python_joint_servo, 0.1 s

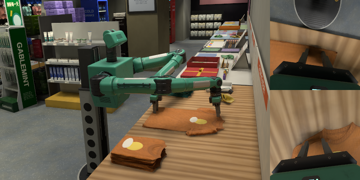R joints 93 2 -101 50 -87 78 -131, 770 17 37, 15 0 -99, 0 -100 0, 45. L joints 101 20 -107 131 -91 73 -70, 349 31 15, 0 0 -100, 0 100 0, 45. Torso joints 503. Base. Camera 844 -1680 727, -34 89 -30, 94 34 -5
right.servo_j([1.627, 0.026, -1.759, 0.867, -1.524, 1.360, -2.294])
right.gripper.move(0.045)
left.servo_j([1.769, 0.354, -1.871, 2.294, -1.585, 1.278, -1.227])
left.gripper.move(0.045)
torso.move(0.503)
base.move(0.000, 0.000, 0.000)

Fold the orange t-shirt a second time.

right.servo_j([1.610, 0.017, -1.764, 0.858, -1.522, 1.364, -2.292])
left.servo_j([1.765, 0.353, -1.876, 2.293, -1.590, 1.277, -1.226])
